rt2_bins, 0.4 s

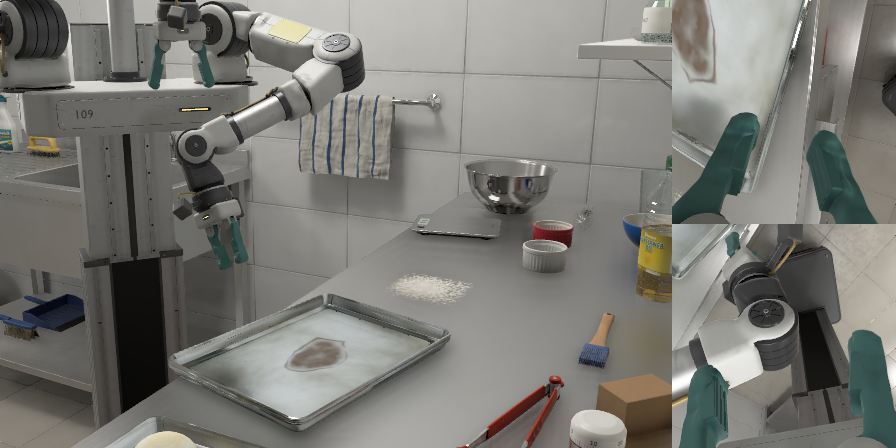R 340 20 1321, 0 0 -100, 0 -100 0, 72. L 382 80 1029, 40 18 -90, -82 -37 -44, 30. Camera 1507 -266 1406, -87 42 -26, 43 90 0

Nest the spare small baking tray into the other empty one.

1 128 128 128 128 128 128 0 128 128 128 128 128 128 149
